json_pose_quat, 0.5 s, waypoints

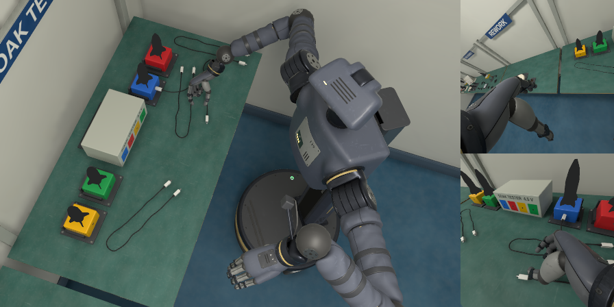R 362 -414 68, 17 66 -73, 91 -39 -15, 22, tips 15 21 124, 15 73 125, 7 43 74, -10 40 66, -21 39 59. L 402 325 532, 0 0 -100, -100 0 0, 96, tips 15 12 123, 21 -106 124, 4 -106 125, -13 -107 122, -28 -104 102. Base. Camera 566 474 1635, -16 -37 -91, -96 27 5
{"right": {"position": [0.362, -0.414, 0.068], "rotation": [0.258, -0.792, -0.486, -0.263], "gripper": 0.022, "thumb": [0.015, 0.021, 0.124], "index": [0.015, 0.073, 0.125], "middle": [0.007, 0.043, 0.074], "ring": [-0.010, 0.040, 0.066], "little": [-0.021, 0.039, 0.059]}, "left": {"position": [0.402, 0.325, 0.532], "rotation": [0.000, 0.707, -0.707, 0.000], "gripper": 0.096, "thumb": [0.015, 0.012, 0.123], "index": [0.021, -0.106, 0.124], "middle": [0.004, -0.106, 0.125], "ring": [-0.013, -0.107, 0.122], "little": [-0.028, -0.104, 0.102]}, "base": [0.000, 0.000, 0.000]}

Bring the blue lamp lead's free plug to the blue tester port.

{"right": {"position": [0.332, -0.377, 0.038], "rotation": [0.214, -0.748, -0.566, -0.274], "gripper": 0.023, "little": [-0.022, 0.039, 0.060]}}
